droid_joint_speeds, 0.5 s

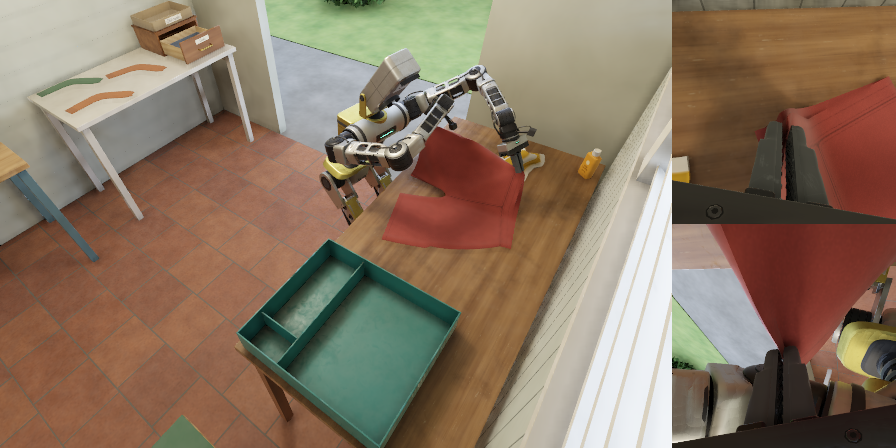R joints 106 -9 -72 88 -48 78 85, 187 188 210, -51 34 -79, 15 -87 -47, 2. L joints 130 42 -125 89 -83 54 37, 601 239 173, 61 -8 -79, -12 -99 0, 6. Torso joints 234. Base. Camera 1065 -1018 1180, -54 40 -74, 64 76 -5

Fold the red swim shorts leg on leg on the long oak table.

[0.06, 0.30, 0.12, 0.20, 0.05, 0.16, -0.06, 1.00, -0.05, -0.09, 0.04, 0.05, -0.20, 0.03, 0.36, 0.93, -0.002, 0.000, 0.000, 0.000]
